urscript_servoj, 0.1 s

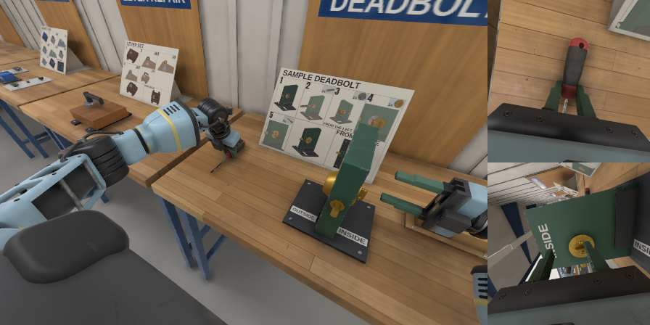R joints 63 6 -1 75 -85 89 23, 588 -81 167, 3 100 0, 2 0 -100, 58. L joints 89 46 -62 70 -115 73 18, 662 397 20, 35 -1 -94, -4 -100 0, 26. Torso joints 432. Base. Camera 173 44 490, 65 39 -65, 52 -86 0
servoj([1.1020, 0.1006, -0.0240, 1.3102, -1.4833, 1.5467, 0.4075]) # right
rq_move(121) # right
servoj([1.5502, 0.8042, -1.0873, 1.2175, -2.0116, 1.2667, 0.3080]) # left
rq_move(194) # left
set_torso([0.432])
set_base([0.000, 0.000, 0.0000])

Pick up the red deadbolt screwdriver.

servoj([1.5806, 0.8114, -1.0786, 1.2315, -2.0017, 1.3054, 0.3092]) # left
rq_move(255) # left
set_base([0.000, 0.000, 0.0002])
